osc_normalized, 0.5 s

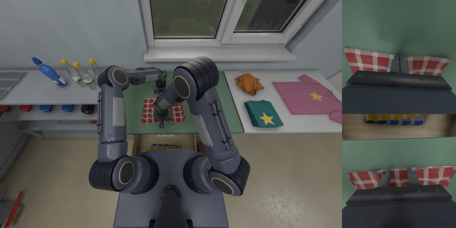R 384 49 775, 6 0 -100, -7 100 0, 44. L 585 67 774, -5 -1 -100, 7 -100 0, 2. Base. Head 0 60. Camera 39 1 1481, 50 0 -87, 0 -100 0

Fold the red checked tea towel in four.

[-0.038, -0.004, 0.048, 0.012, -0.114, 0.000, 0.20, 0.000, 0.000, 0.000, 0.000, 0.000, 0.000, 1.00, 0.000, 0.000, 0.000, 0.000, 0.000]
